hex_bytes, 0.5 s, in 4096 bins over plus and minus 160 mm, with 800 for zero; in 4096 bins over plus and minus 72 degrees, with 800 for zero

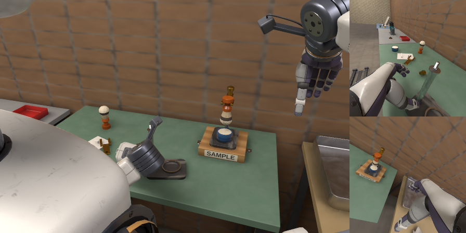R 283 240 526, 0 100 0, 49 0 87, 96, tips 15 -12 123, 21 106 124, 4 106 125, -13 107 122, -28 104 102. L -120 508 684, 23 73 65, 92 5 -39, 79, tips 16 1 125, 25 -95 125, 7 -92 126, -10 -41 62, -21 -39 56. Base. Camera 584, 0 47 88, 100 1 0

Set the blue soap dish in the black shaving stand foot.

8008008008008008000008008008008008008008008008008008008008008008007E11D87B2750602AB70A77FC8198048008008007F581580280180081B7FA80080E800800800
